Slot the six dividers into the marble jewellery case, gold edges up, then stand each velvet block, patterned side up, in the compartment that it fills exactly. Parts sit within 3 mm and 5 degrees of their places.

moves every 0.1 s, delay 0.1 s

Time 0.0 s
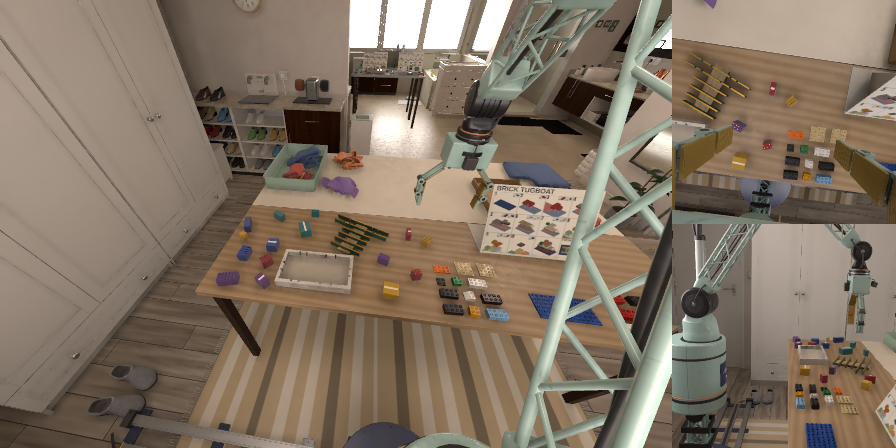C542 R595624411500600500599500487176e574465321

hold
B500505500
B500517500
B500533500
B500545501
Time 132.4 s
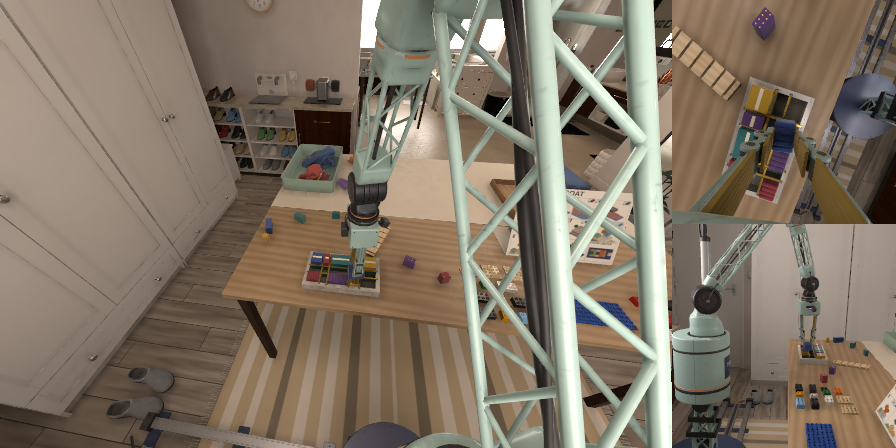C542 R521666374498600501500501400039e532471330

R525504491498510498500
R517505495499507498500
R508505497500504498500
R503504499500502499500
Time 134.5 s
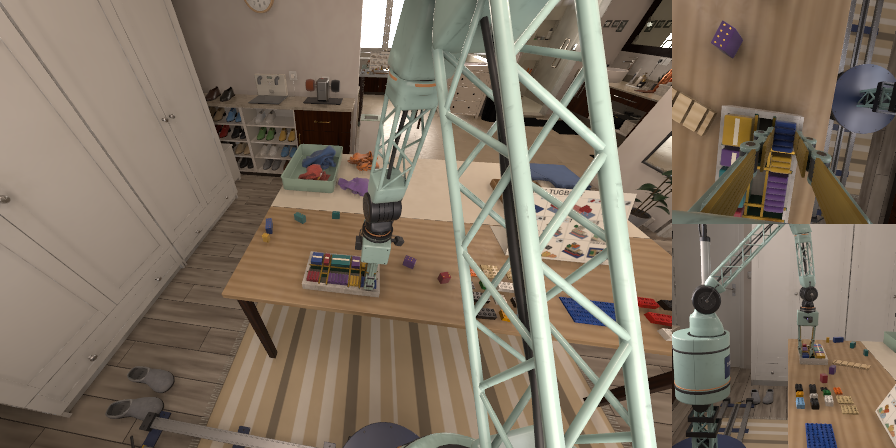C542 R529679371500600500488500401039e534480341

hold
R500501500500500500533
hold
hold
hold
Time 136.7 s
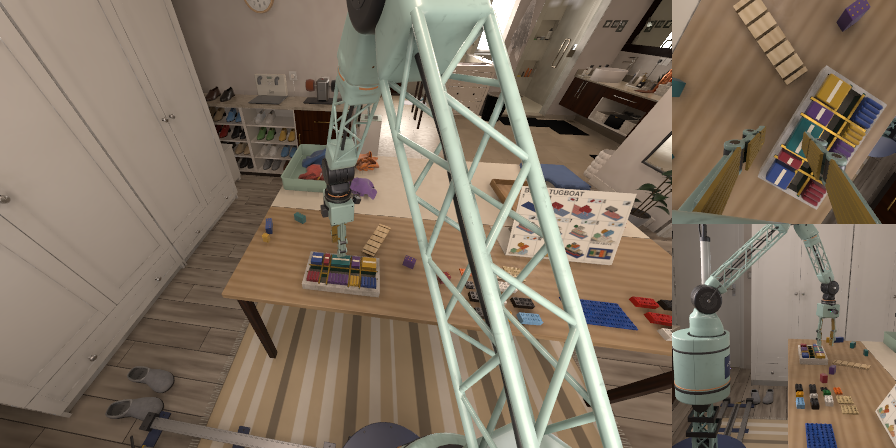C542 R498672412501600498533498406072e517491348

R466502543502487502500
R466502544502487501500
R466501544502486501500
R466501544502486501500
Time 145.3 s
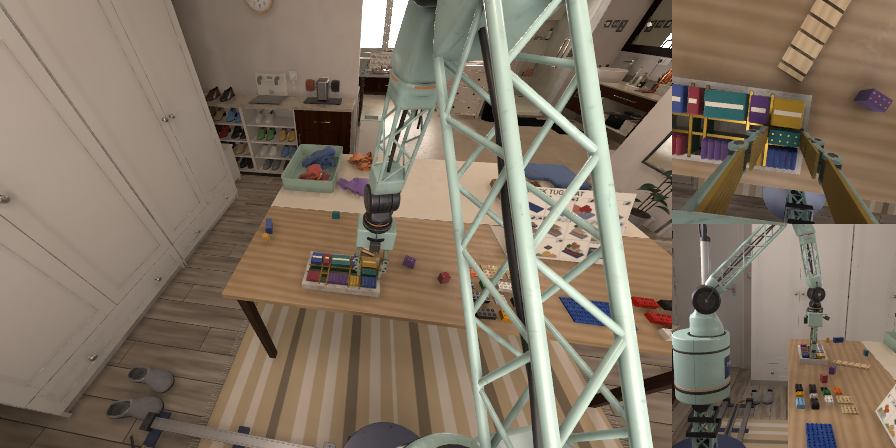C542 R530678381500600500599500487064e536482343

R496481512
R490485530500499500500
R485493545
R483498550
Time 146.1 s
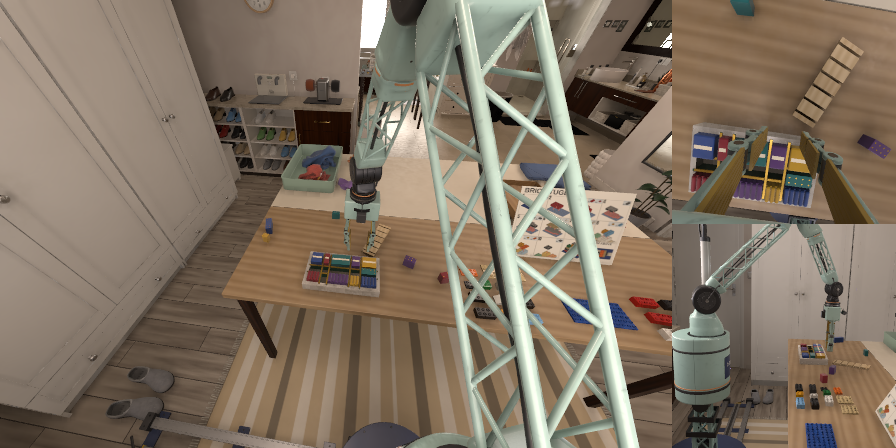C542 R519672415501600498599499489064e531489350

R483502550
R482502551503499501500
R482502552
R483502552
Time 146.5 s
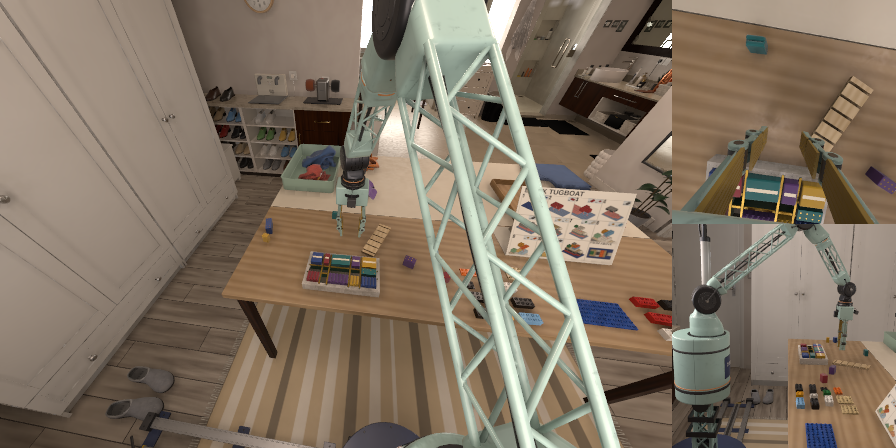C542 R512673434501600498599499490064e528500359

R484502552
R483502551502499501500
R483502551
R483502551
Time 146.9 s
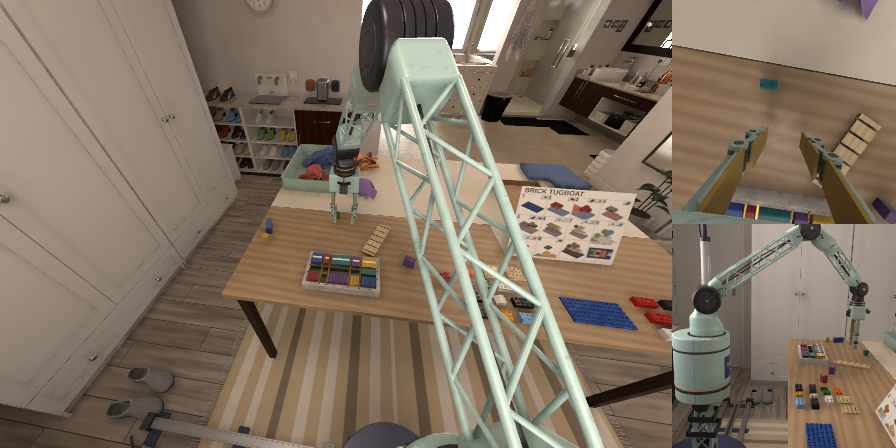C542 R505673455500600498600499491064e524513368

R484502547
R486502540
R490503530503499500500
R493504521
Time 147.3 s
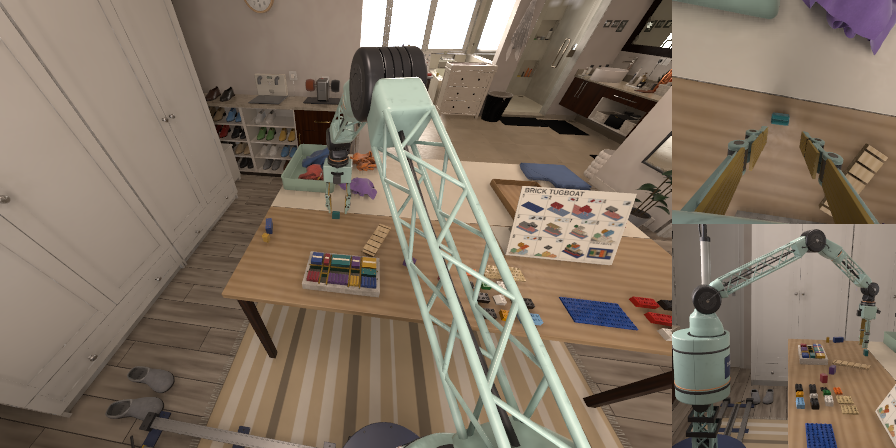C542 R500673472501600498600499491064e521527375

R496504512
R498504507
R499503502502500501500
R500502501
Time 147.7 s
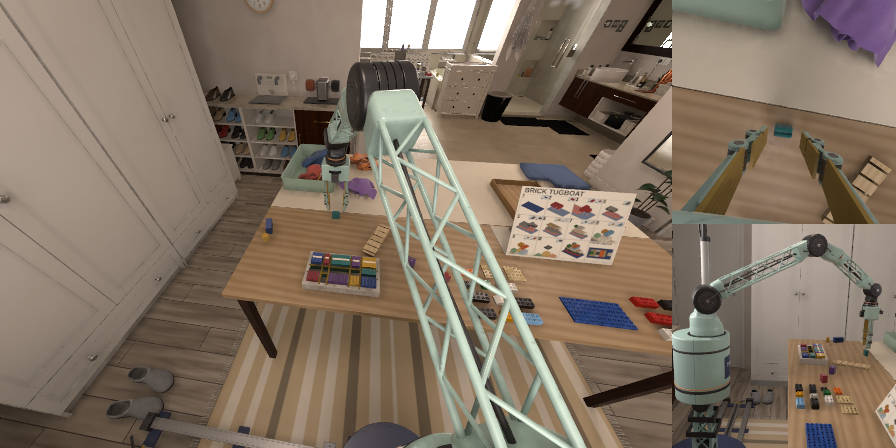C542 R499675475500600499600500492064e521530377

hold
hold
hold
R499506500500500500490
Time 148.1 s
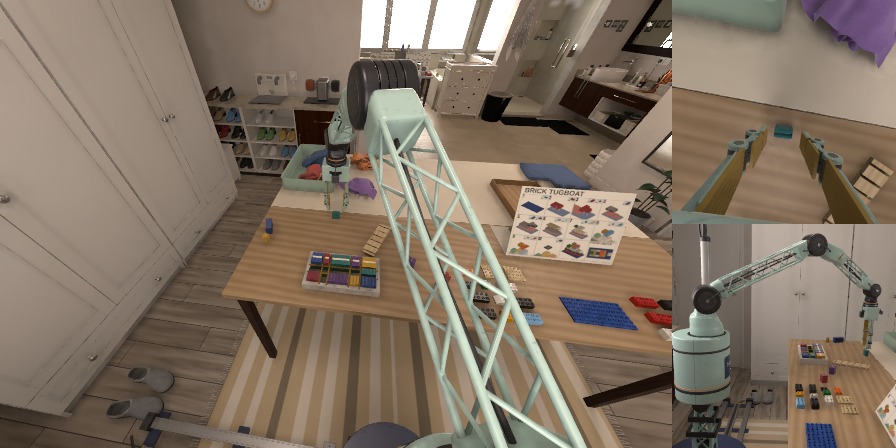C542 R499675475500600500600500492064e521529377

R499513501500499500500
R499516501
R500513500
R500508500
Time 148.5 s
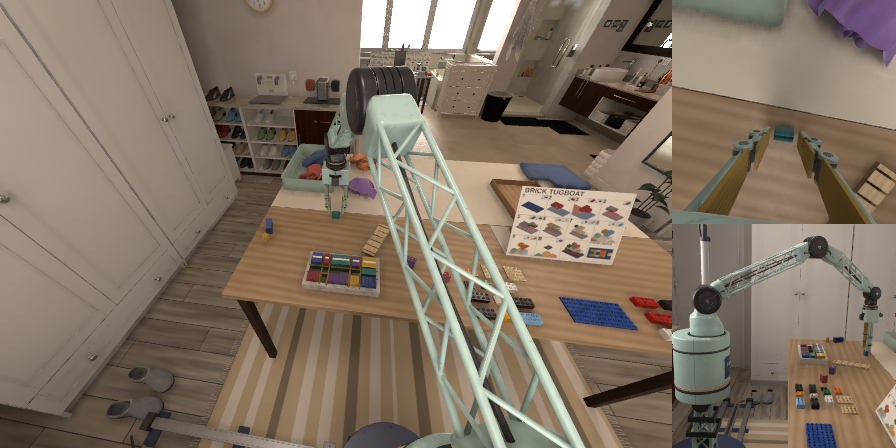C542 R498681475500600500600500492054e520533378

R500505500
hold
hold
R500500500
hold
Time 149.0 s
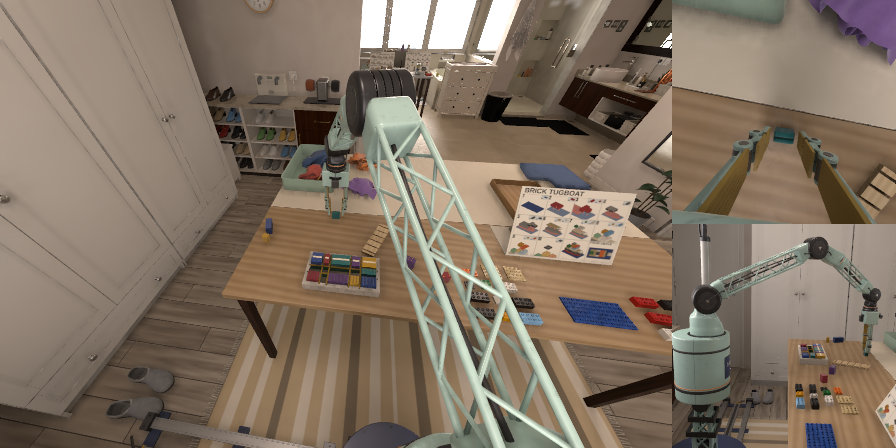C542 R498682475500600500600500492054e520533378

R500500500500500500460
R500500500500500500460
R500500500500500500460
R500500500500500500460
R500500500500500500490
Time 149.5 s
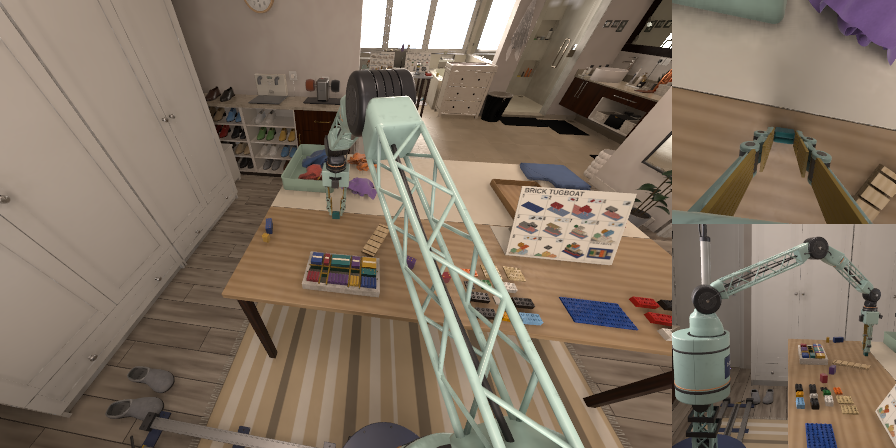C542 R498682475500600500600500492039e520533378

R500500500500500500490
R500499500500500500490
R500490499
R500479496500499500500
R498467485500493500500
R496463472500486500500
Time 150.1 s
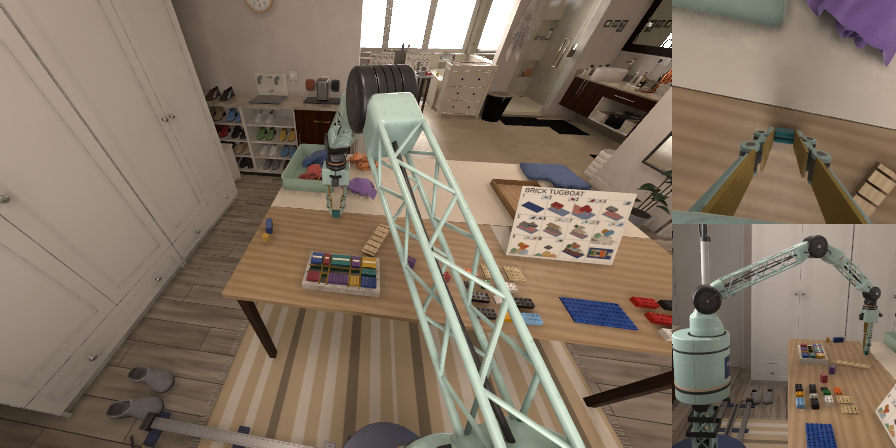C542 R498674473500600501600500496039e521526375

R495470458499480500500
R494481450498477499500
R493494445497476499500
R493497443497476499500
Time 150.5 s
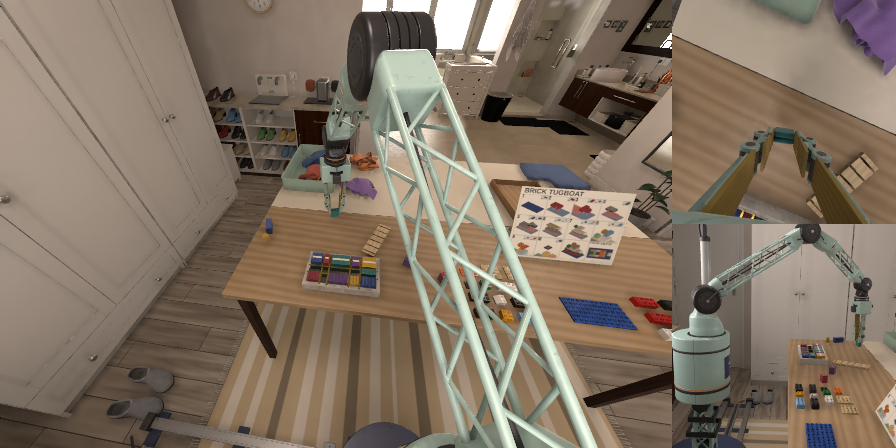C542 R496666454500600502596500527039e519507363

R493500444498476499500
R493501444497477500500
R493501444497477500500
R494500444497476499500
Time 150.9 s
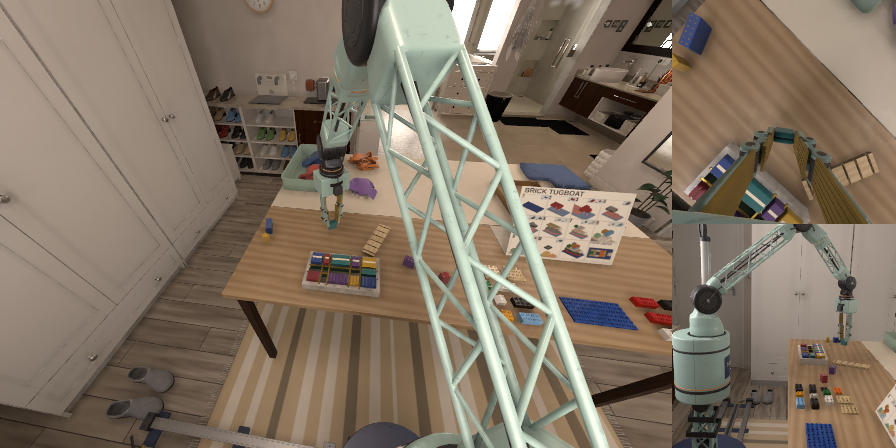C542 R493666433499600502584499555039e517494351

R493500444498476499500
R493500444497476499500
R493501444497476500500
R493501444497476500500
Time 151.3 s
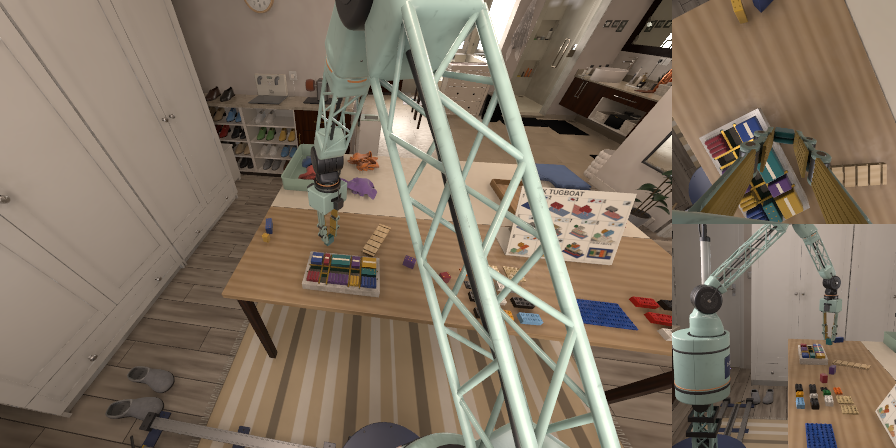C542 R491666410500600502560498580039e514485341

R493501444498476500500
R494500445498477499500
R494500452498480500500
R495501462497484500500
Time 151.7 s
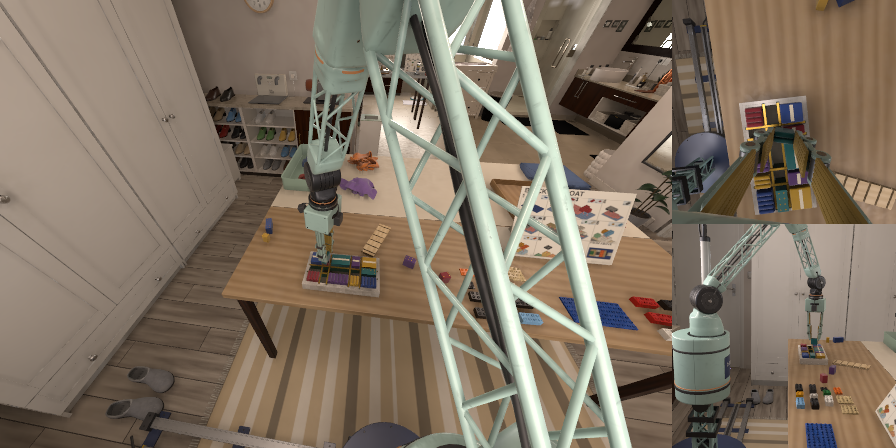C542 R488666385500600503527497596039e511477331

R497503474497488500500
R498505484497492500500
R499505492498495500500
R499505497
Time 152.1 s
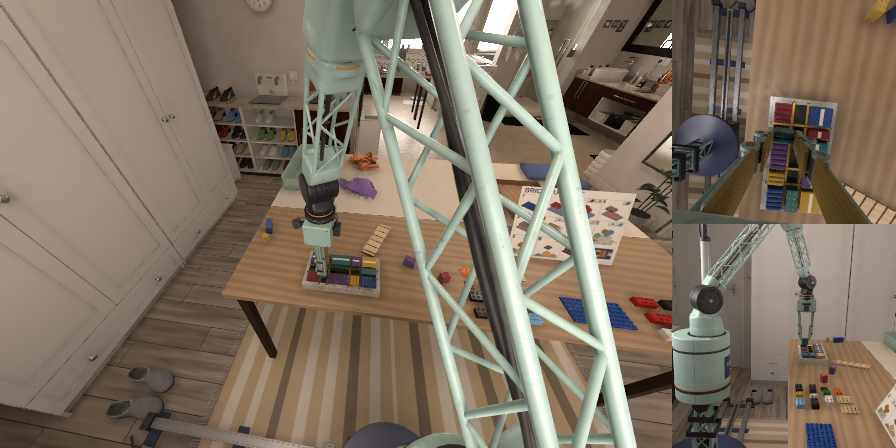C542 R487667377500600500514500599039e509477329

hold
hold
hold
R500505500
R500511500
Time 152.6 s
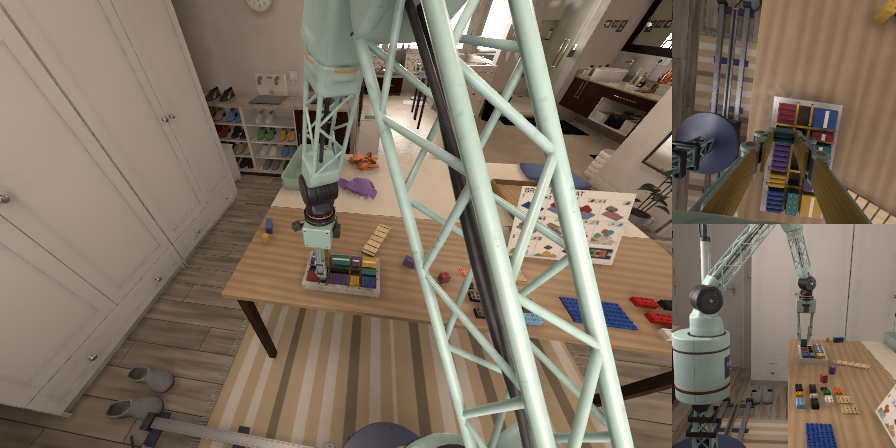C542 R487668376500600500513500599039e508477330

R500515501
R500514500
R500513500
R500512500
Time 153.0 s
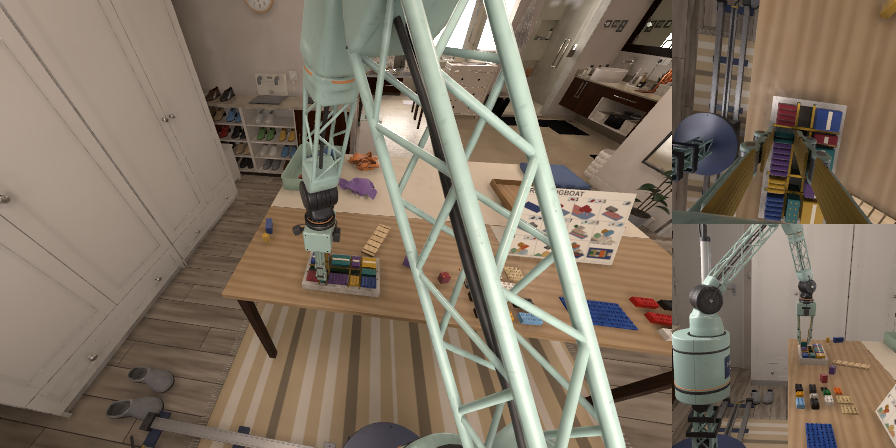C542 R487674376500600499513501599039e507481334

R500511500
R500509500
R500507500
R500505500
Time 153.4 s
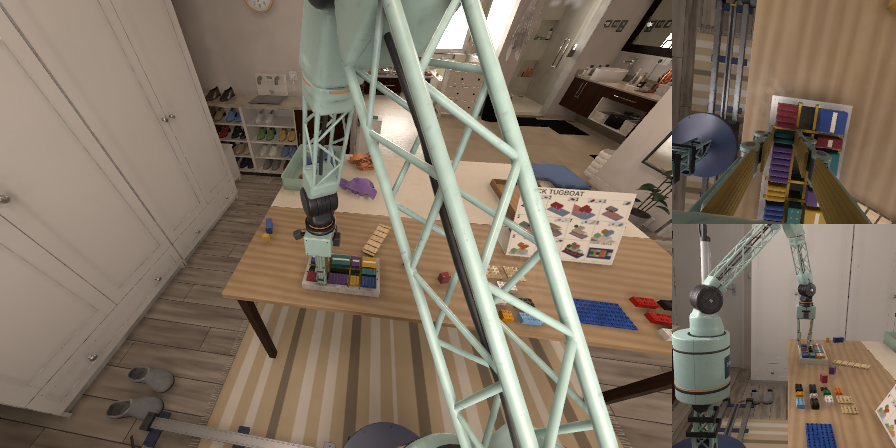C542 R487678376500600500513500599039e505484337

hold
hold
R500500500500499500521
hold
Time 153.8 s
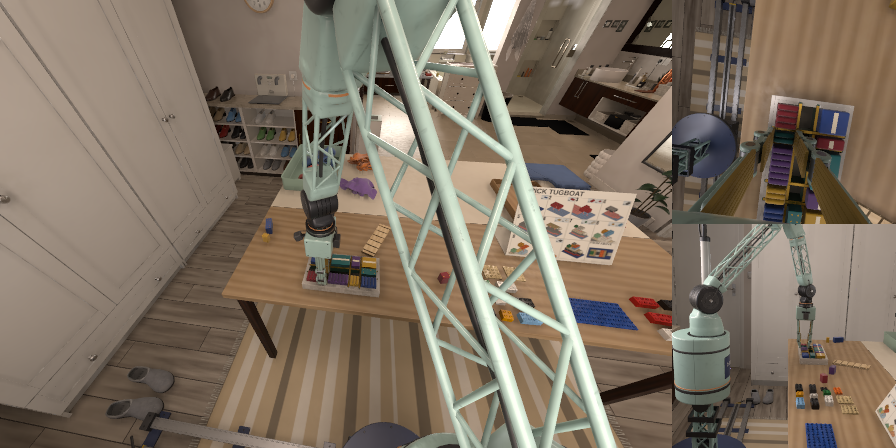C542 R487679376500600500513500599039e505484337

R500500500500500500500
hold
R500499500
R501490500500499500500
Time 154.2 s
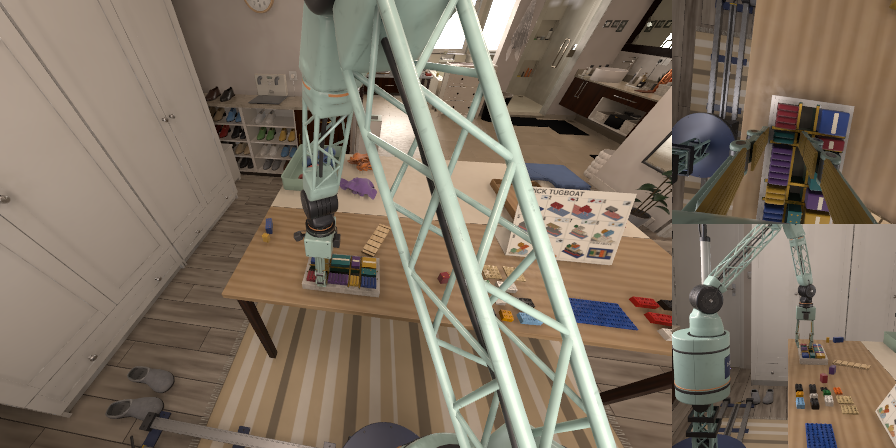C542 R487679376500600500513500599060e505484337

R505482501500497500500
R522482506500491500500
R540490511500485500500
R552497514500482500500
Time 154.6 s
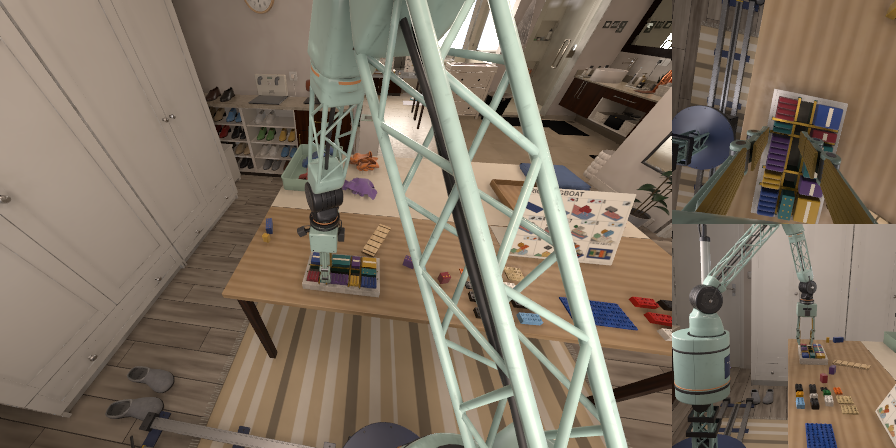C542 R495673379500600500500500600060e513480335

R555499513500481500500
R555501513500481499500
R554501514500481498500
R554501513500481498500
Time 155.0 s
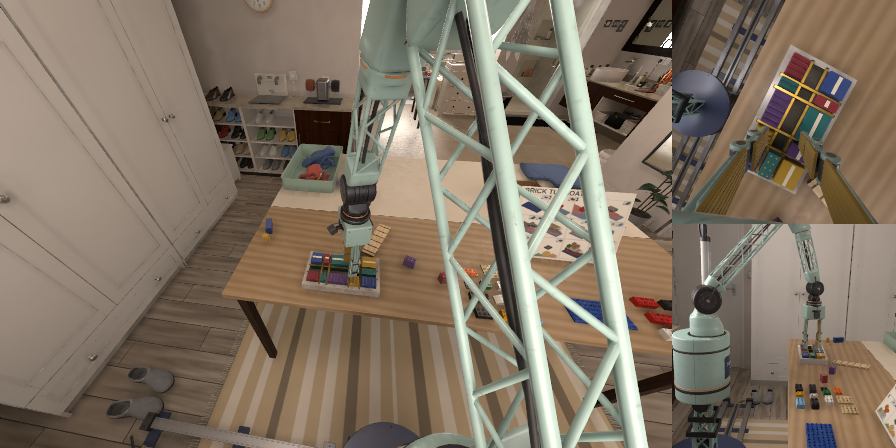C542 R517672384498600500472500596060e529479339

R554501514500481498500
R555502513501481498500
R554501514501481498500
R554501514501481498500
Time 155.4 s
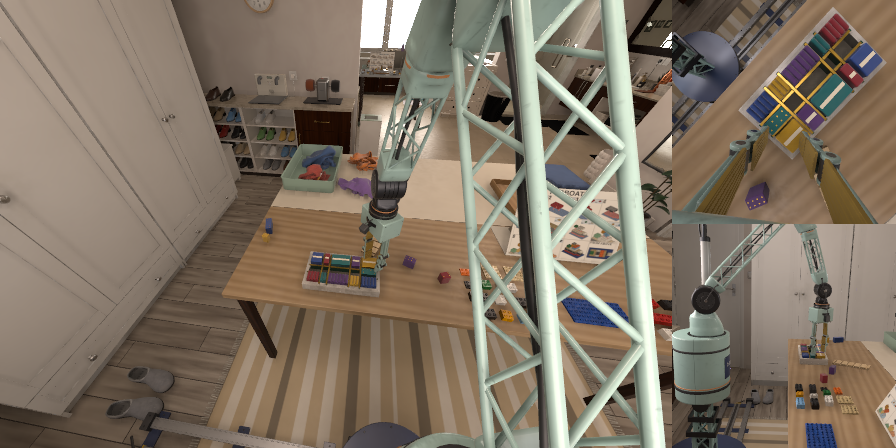C542 R540673390498600500447499585060e545480343

R554501514500480498500
R555502514500481498500
R554502513501481498500
R547502512501484498500
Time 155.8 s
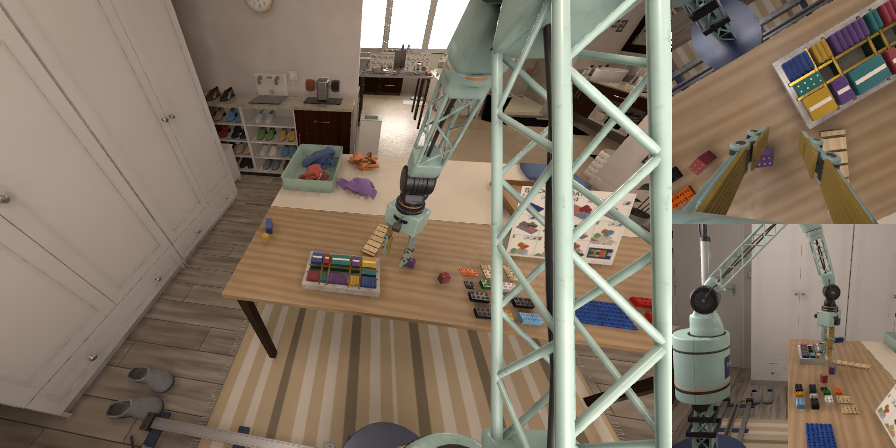C542 R562673396498600499425499566060e560482345

R537501509501487498500
R526502507501491498500
R518503504500494498500
R509504503500496498500
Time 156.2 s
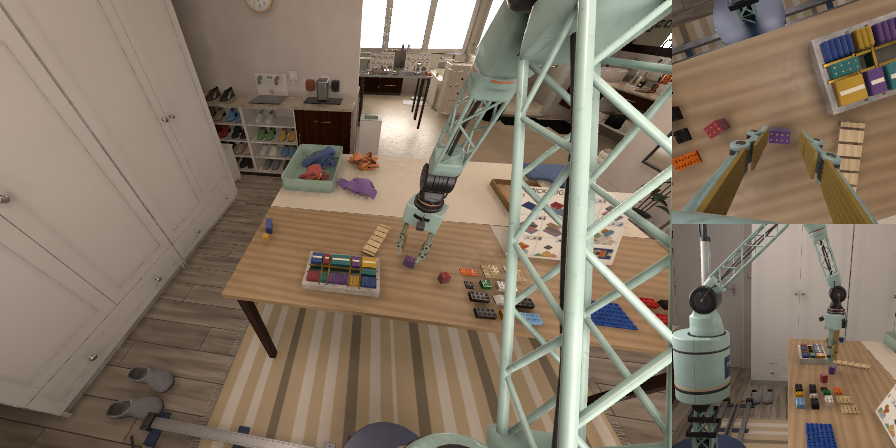C542 R574674399498600500416499554060e568484346

R503504502
R501502500
hold
hold
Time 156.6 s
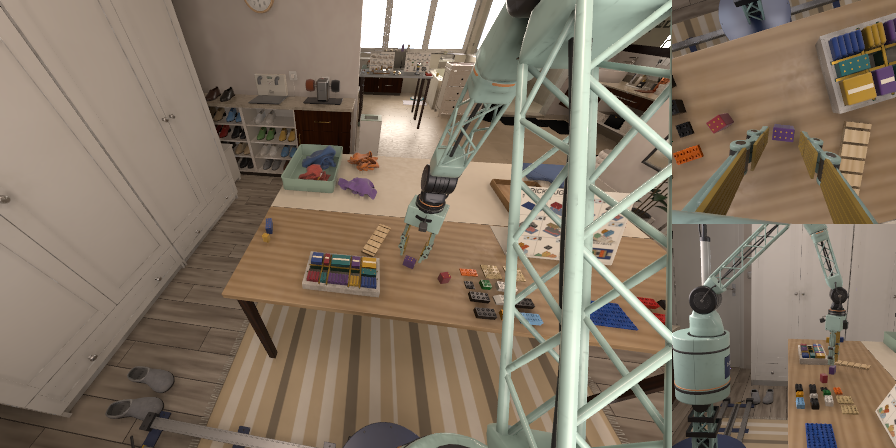C542 R575675399499600500415500553060e568485347

hold
R501507501500499500500
R502513501
R502516501500499500500
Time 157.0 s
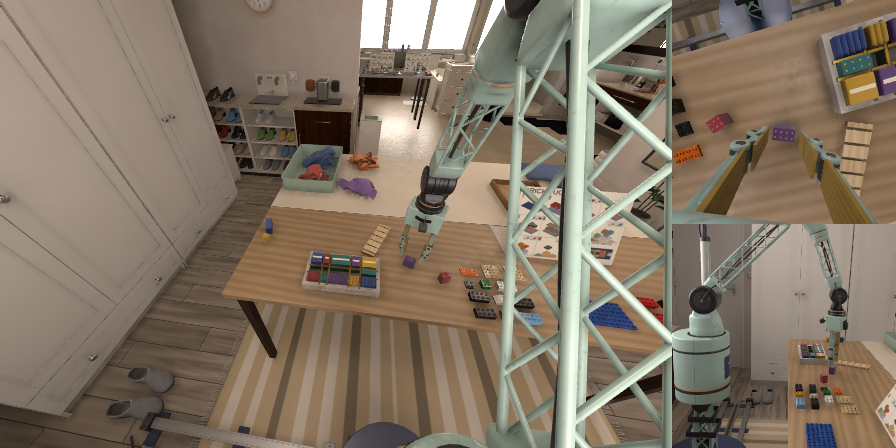C542 R576679399499600499415500552060e569487349

R501512500
R500508500
R500506500
hold
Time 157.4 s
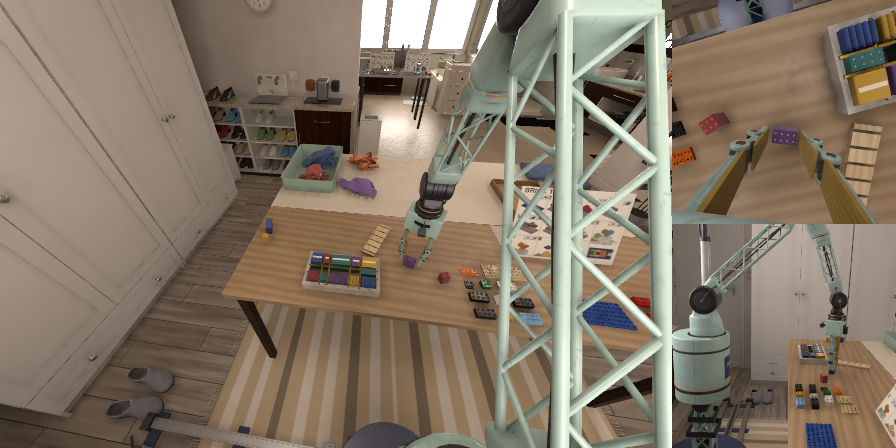C542 R576682399500600499414500552060e569490351

hold
hold
R500500500500500500460
R500500500500500500460
R500500500500500500460
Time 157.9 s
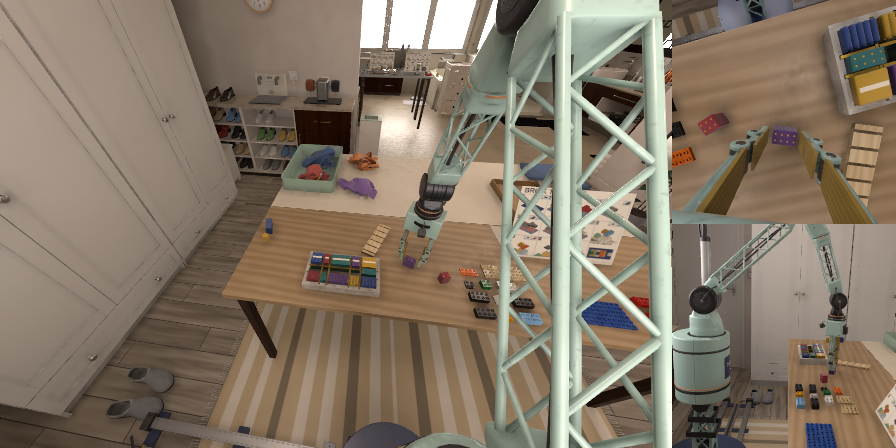C542 R576682399500600500414500552052e569490351

R500500500500500500460
R500498500500500500490
R499490500500500500490
R497480500500500500490
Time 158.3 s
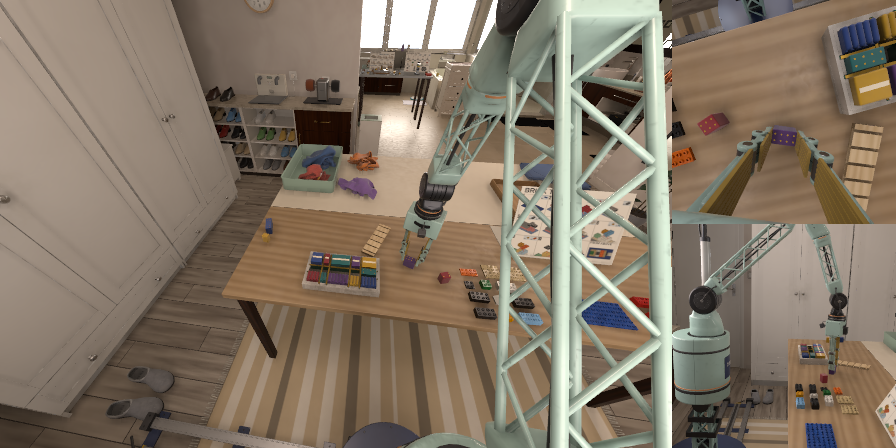C542 R576681399500600500414500552045e569489350

R486469498500498500500
R472463497500496500500
R458470495500494499500
R450483494499494500500
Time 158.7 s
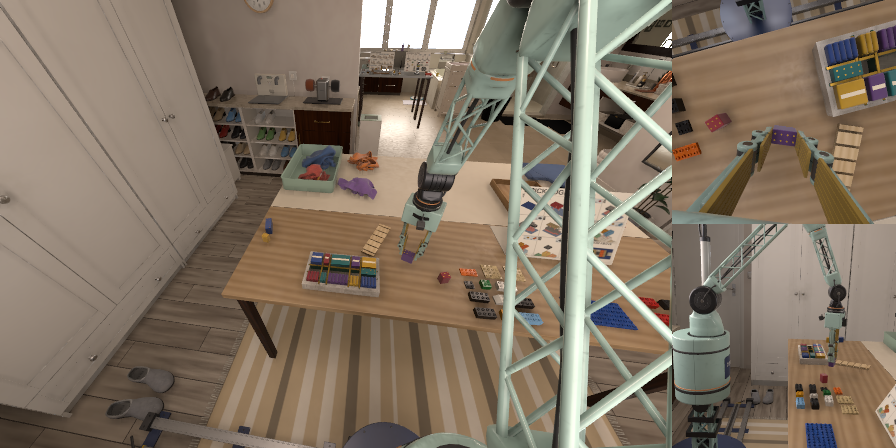C542 R568668399500600501413500549045e561479341

R446495494499493501500
R444499493499493501500
R444501493499493501500
R444501493499494502500
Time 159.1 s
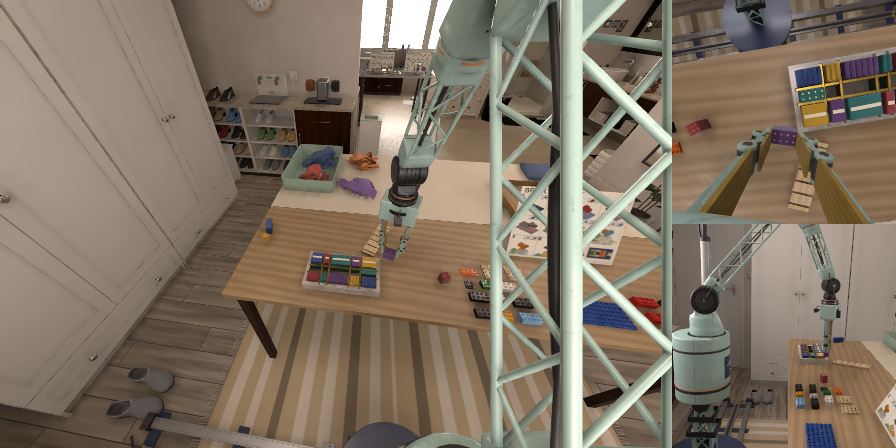C542 R546666396502600501408501540045e545477339

R444501493499493502500
R444501493500493502500
R444501493500493502500
R444501493500494502500
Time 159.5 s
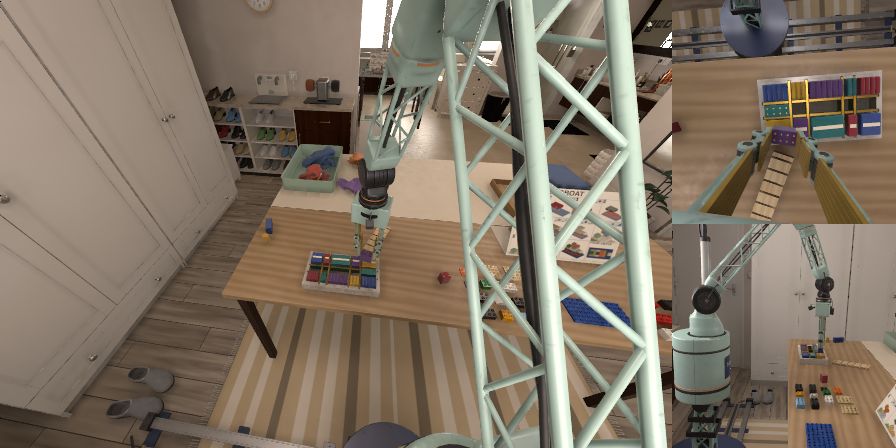C542 R523666393502600501405502531045e530477337

R444501493499494502500
R444501493499493502500
R444501494499493502500
R445502494500493502500
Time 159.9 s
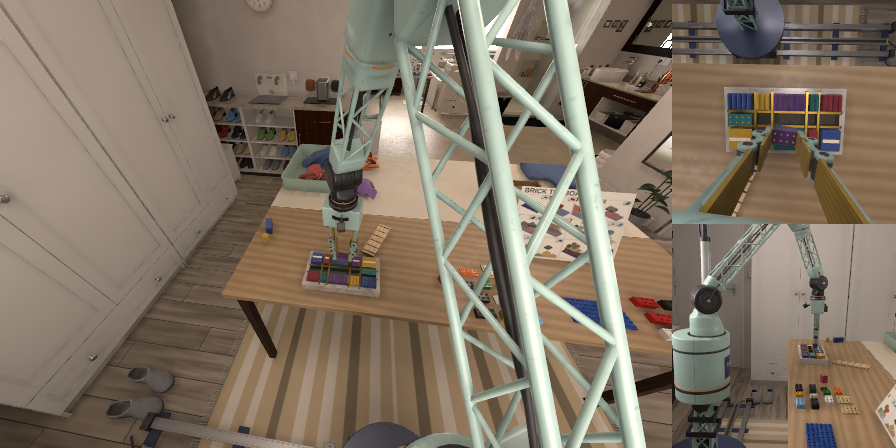C542 R497666390502600500402502521045e516479334

R452502494500494502500
R462502495500496502500
R474503497499497503500
R482505499
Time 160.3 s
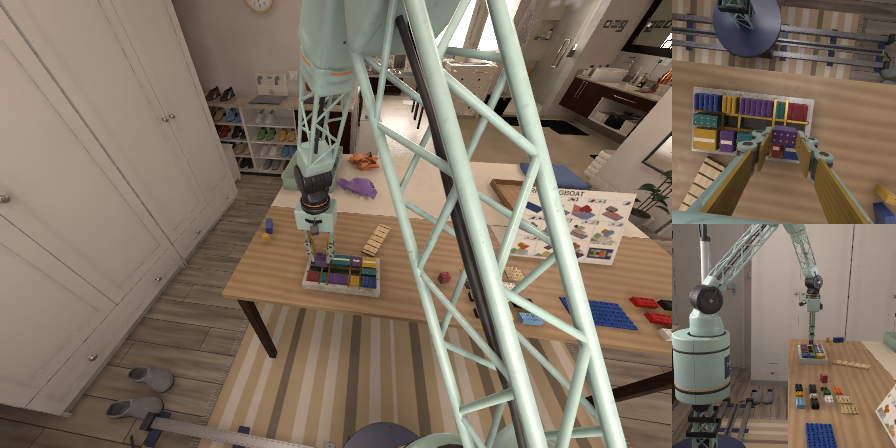C542 R480666388502600500401502514045e506481333

R491505500500499502500
R496504500500499501500
hold
R500501500
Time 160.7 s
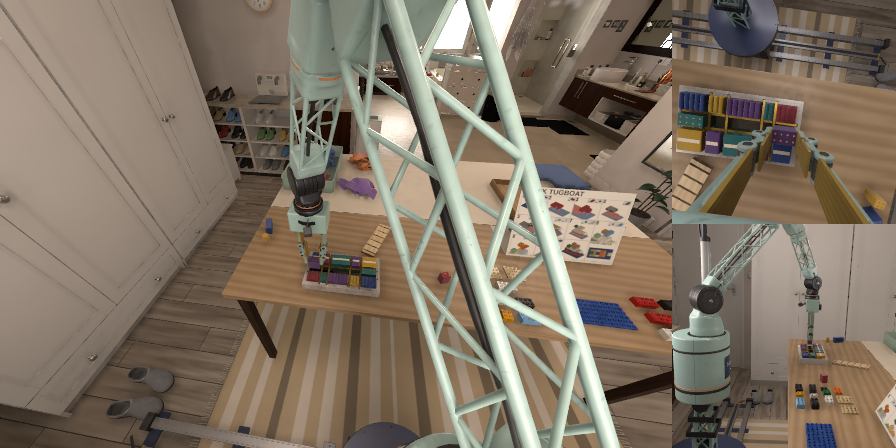C542 R478668387500600500401500512045e504482333

hold
hold
R500506500
R501511501
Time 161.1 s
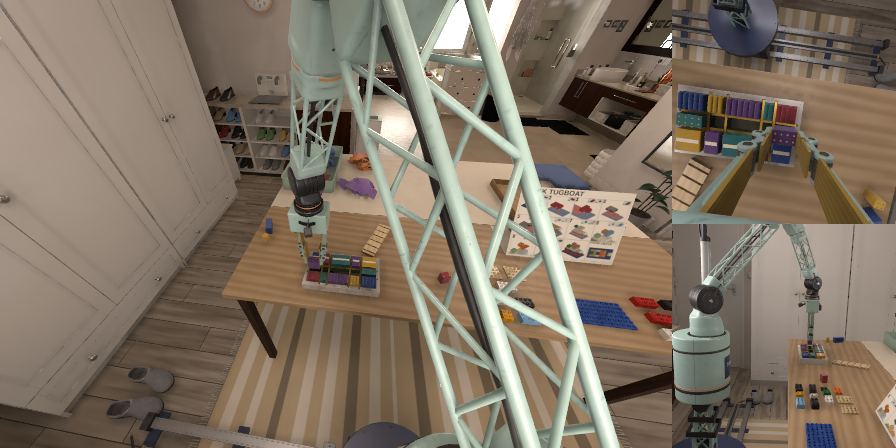C542 R478669388500600500401500513045e504482334

R500515501
R500514501
R500513500
R500513500
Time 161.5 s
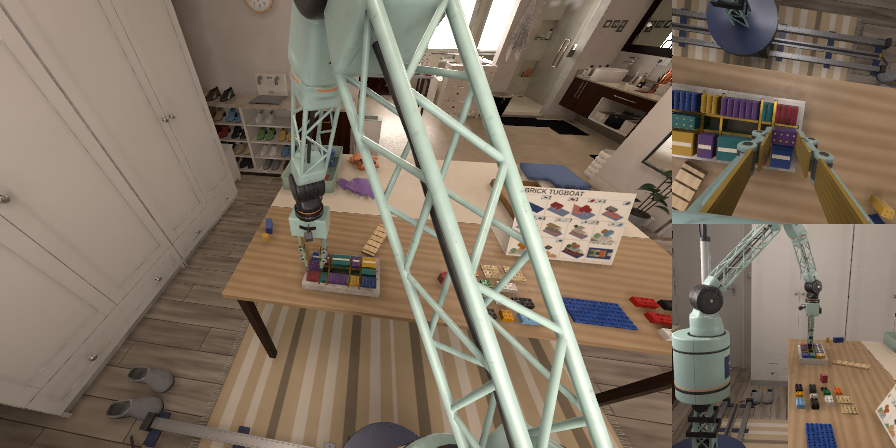C542 R478675388500600499401500513045e502486338

R500510500
R500509500
R500507500
R500505500
